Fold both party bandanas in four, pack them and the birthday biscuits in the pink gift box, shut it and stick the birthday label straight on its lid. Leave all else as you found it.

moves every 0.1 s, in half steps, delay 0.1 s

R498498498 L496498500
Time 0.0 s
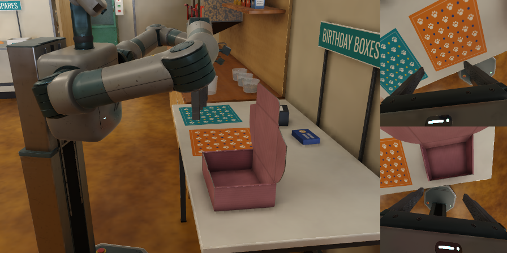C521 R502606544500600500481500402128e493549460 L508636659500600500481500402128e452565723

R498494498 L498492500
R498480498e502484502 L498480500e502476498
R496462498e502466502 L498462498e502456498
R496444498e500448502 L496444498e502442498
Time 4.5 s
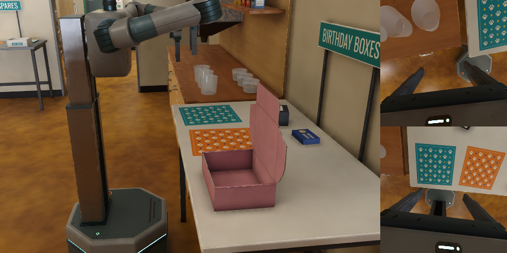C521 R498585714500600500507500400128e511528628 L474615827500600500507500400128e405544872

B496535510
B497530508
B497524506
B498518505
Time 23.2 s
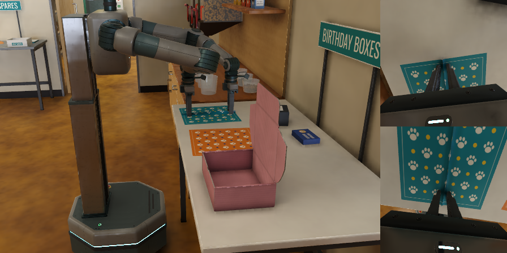C521 R492673729500600500513500401019e511583650 L549673737501600500514500401019e500580802

L496504502500500500491
R496504500500500500495 L498504502500500500495
L498504500500500500495
hold
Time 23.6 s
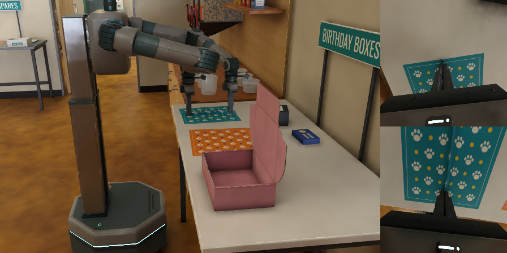C521 R492673729500600500513500401002e511583650 L549673737501600500514500401002e500580802

hold
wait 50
R498468492 L498468494
R500432484e508450480 L500432486e508458494
R502400478 L502398478e512436492
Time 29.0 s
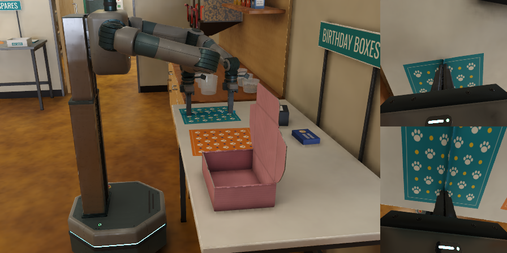C521 R492671728500600500513500401002e511583650 L549672736500600500514500401002e500579802

R500390478 L500388476500500500500
R500388478 L498386478
R502384480 L500384480
R502384482 L502382482
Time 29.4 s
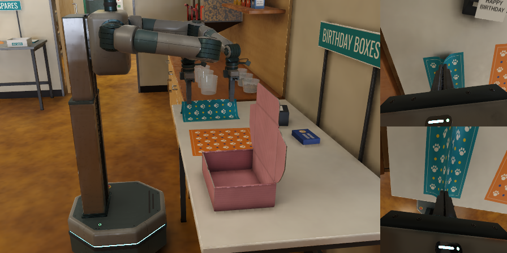C521 R492652724500600501513501401002e513570645 L549652732500600500514500401002e502568801

R500392486 L500392488
R494438516e504456514 L496438516e498466514
R489492550e511492556 L491492550e495492544
R487538576 L487538576
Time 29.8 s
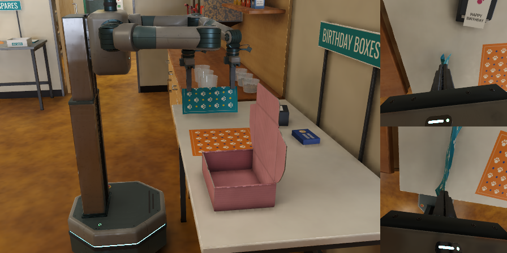C521 R492637724500600501513501401002e513558642 L549637731500600500514500401002e502558801

R489556584 L487554584
R487560580 L487560580
R485560574500500500500 L485560574
R485558570 L487558570
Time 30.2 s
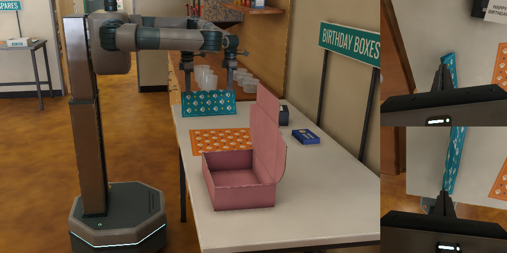C521 R491646738500600500513500401002e515563657 L548646746500600500514500401002e500562813

R487558568 L487558570e481530552
R489558568 L489558568e483528544
R489558566 L489558566
R489556558 L489554558
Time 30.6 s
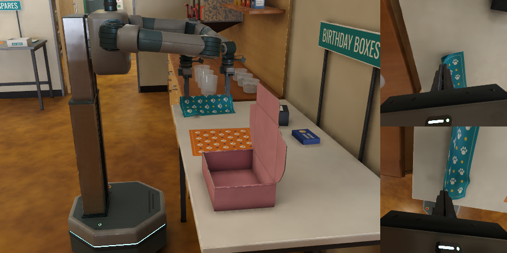C521 R489657750499600499513499401002e515572670 L546657758500600500514500401002e497567823

R491552552 L491552554
R493548546 L491548544
R493544538502500500511 L493544538500500500511
R494530524 L494528524
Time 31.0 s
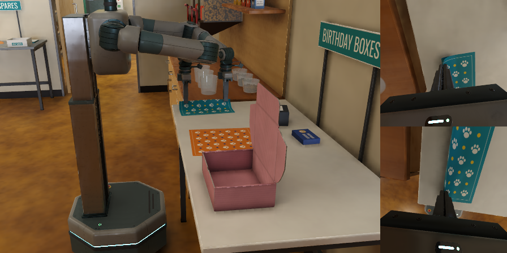C521 R487666760499600499513499401002e513579680 L545666767500600500514500401002e493572830

L496514512
hold
R498496500500500498515e502490502 L498496500502500500515
R498490510 L496488510
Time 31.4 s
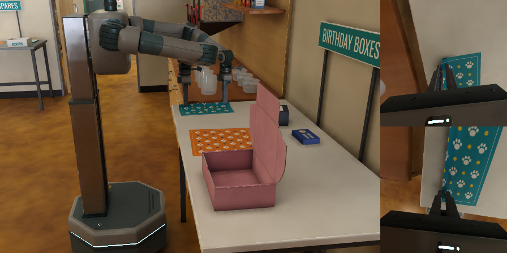C521 R487669762499600500513500401026e512582683 L544669770500600499514499401026e492575832

R496476520500498498508 L494476520500502500508
R500454514500490500500 L492452522500510500500
R504434498500478500500 L488434516500524500500e492460524
R514442472500458500500 L484442508500544500500e496462516
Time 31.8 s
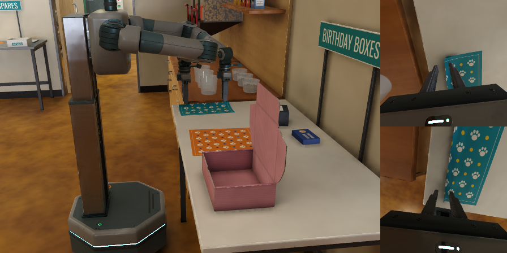C521 R487664764500600500517500401036e512579686 L544664773500600500510500401036e491572835

R521464452500442500503 L480464502500560500503
R527486440500432500500 L478486500500570500500
R529496438500428502500 L478494500500572500500
R531498438500428500500 L478498500500574500500
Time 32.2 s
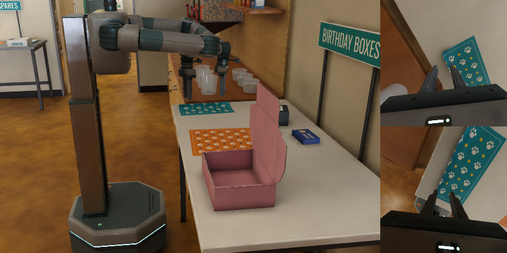C521 R491658757500600500549500413039e514572679 L541658774500600499475500403039e490567838

R529498438500426500503 L478498500500574500503e498498504
R527496438500426500500 L478496500500574500500e500494502
R529496438500426500500 L478496500502574500500
R533496442500428500500e501474442 L472496498502574500500
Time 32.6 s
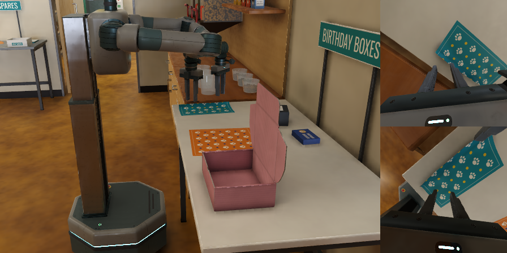C521 R496658746500600500582500443042e515569668 L537658774500600499435500424042e489566840

R539498445500428500500 L464498493500574500500
R553498457498428500500 L448498481500572500500
R568500475498428500503 L430500469500568500503
R588502499500436500500 L409502453500560500500e504494494
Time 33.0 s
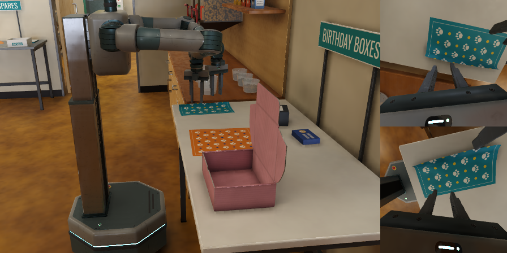C521 R504658737500600500599500483043e515565658 L530658772500600500409500459043e488566842

R596504519500446498500 L403502447500548500500e508498486
R574502521500466498500 L427502459500530502500
R536500513500482498500 L462500479500514502500
R508500504
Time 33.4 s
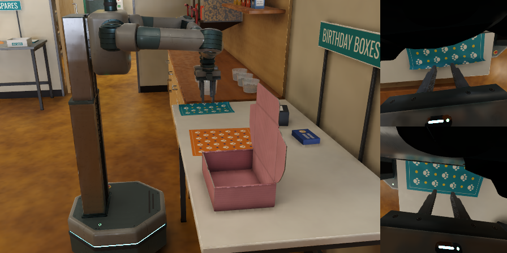C521 R519659740499600500599501512045e515564659 L516659765500600500401500485045e488565841

L496498498
hold
L498498498500500500500
hold
hold
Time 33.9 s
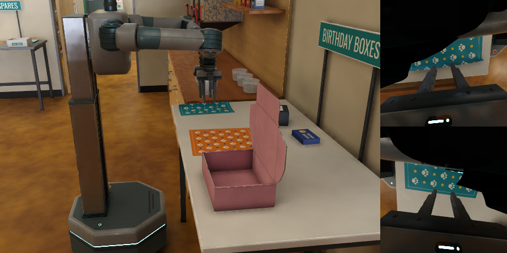C521 R519659740500600500599500514045e515564660 L516659765500600500401500486045e488565841

hold
L498498498
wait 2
R494532490 L496526492
R492562482500502500500 L494554486500502500500
R490562482 L492574486
R496532490 L496570490
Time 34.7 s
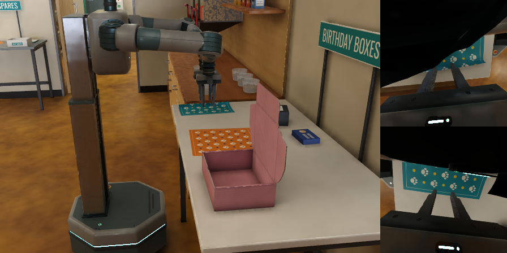C521 R518665738500600500599500513045e515567659 L515664763500600500401500487045e489568840

L496554496
L498536498
L498518500
L498506498500500498497
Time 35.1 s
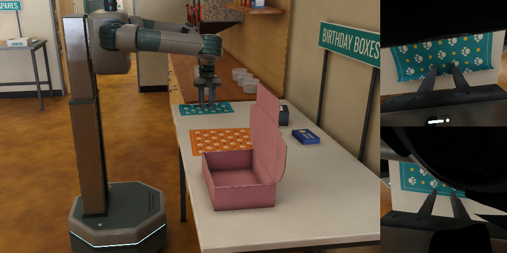C521 R518668738500600500599500513045e515570658 L515673762500600500401500487045e489575837

L498504500500500500500
L498504500500500500496
hold
L498504500500500500493
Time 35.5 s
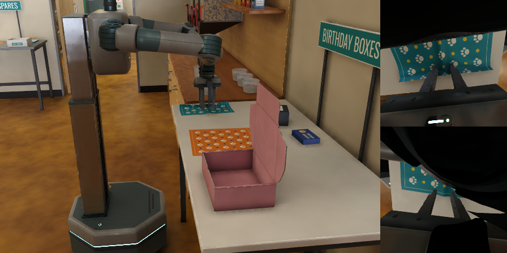C521 R518668738500600500599500513045e515570659 L515673762500600500401500487038e489575837

hold
L498504500500500500490
hold
L496504500500500500490
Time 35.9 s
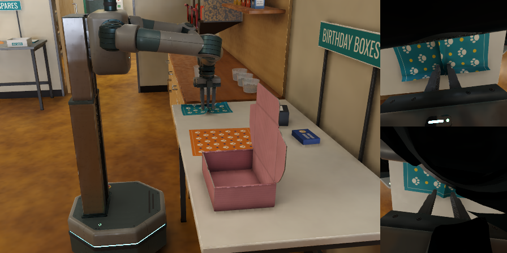C521 R518668738500600500599500513045e515570659 L515673762500600500401500487021e489575837

hold
L496504500500500500497
hold
L498504500500500500495
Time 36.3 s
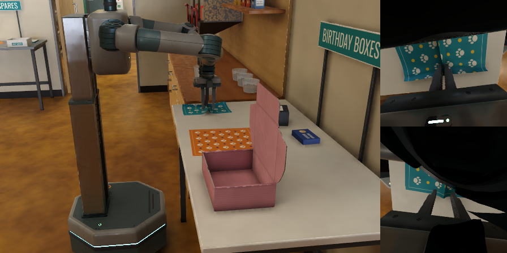C521 R518668738500600500599500513045e515570659 L515673762500600500401500487008e489575837

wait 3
R500500498
R500512498
R498522498500500500484
R498520500
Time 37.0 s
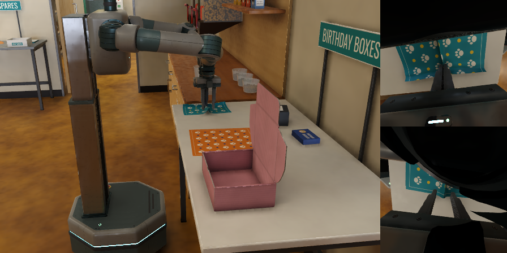C521 R518668737500600500599500513045e515570658 L515673762500600500401500487002e489575837

R498510500
hold
hold
R498498500500500500486
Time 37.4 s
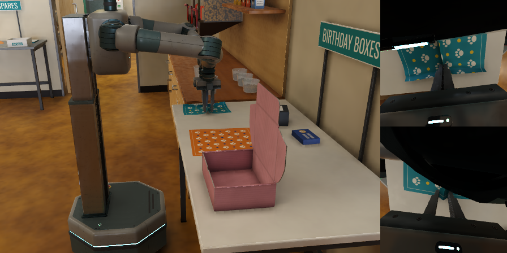C521 R518671738500600500599500513029e515572659 L515673762500600500401500487002e489575837

hold
hold
hold
R498500498500500500493
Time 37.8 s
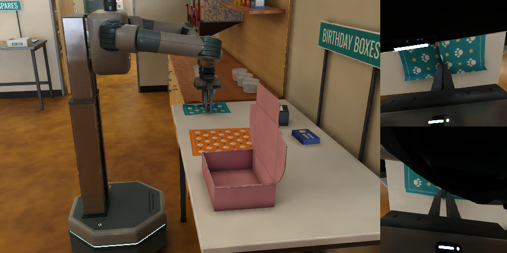C521 R518671738500600500599500513015e515572659 L515673762500600500401500487002e489575837

R498500498500500500493
R498500498500500500495
hold
hold
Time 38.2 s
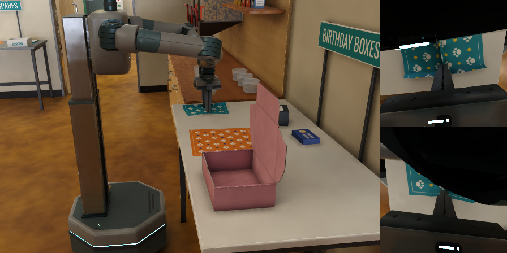C521 R518671738500600500599500513002e515572659 L515673762500600500401500487002e489575837

hold
hold
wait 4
R512474502e502480502 L510476502e504478500
R526452504 L524448504
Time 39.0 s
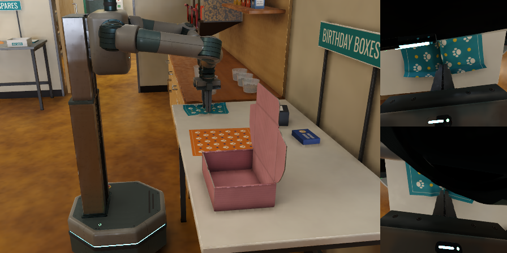C521 R519670738500600500599500513002e515572659 L515673763500600500401500487002e489575837

R536432505 L536422503
R536428503 L536414503
R536424503 L536410503
R536418503 L536410505
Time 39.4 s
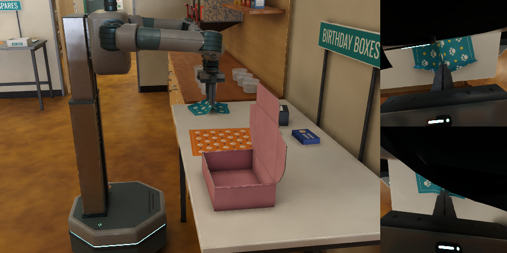C521 R524660738500600500599500513002e515566659 L521661763500600500401500487002e490568838

R534414503e500450502 L534408503e502474498
R534408503 L532406504
R532406504e500464504 L532404504e504440492
R530410504e498452506 L530408506e504430490
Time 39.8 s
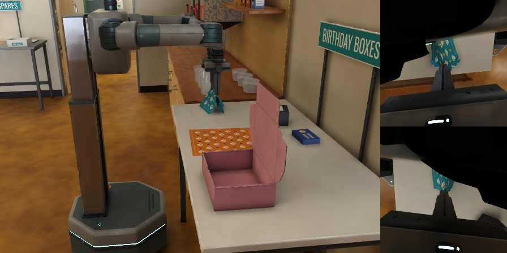C521 R531645739500600500599500513002e515557659 L528645764500600500401500487002e490561839

R520436502 L520434502
L508466500
hold
hold
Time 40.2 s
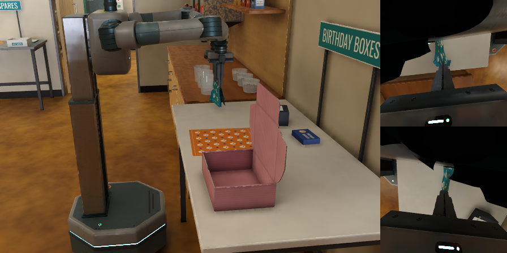C521 R534635740500600500599500513002e515550659 L531635765500600500401500487002e490552838

hold
hold
hold
hold
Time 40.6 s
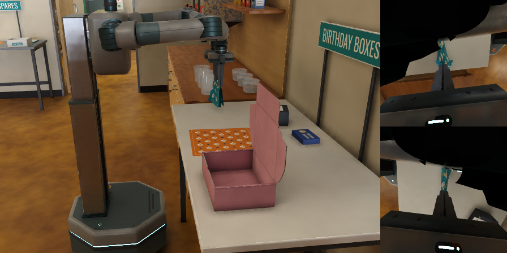C521 R534635740500600500599500513002e515550659 L531635765500600500401500487002e490552838

R498498498
hold
hold
hold
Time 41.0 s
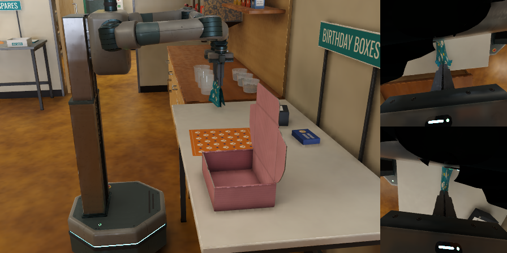C521 R534635740500600500599500513002e515550659 L531635765500600500401500487002e490552838

hold
hold
hold
hold
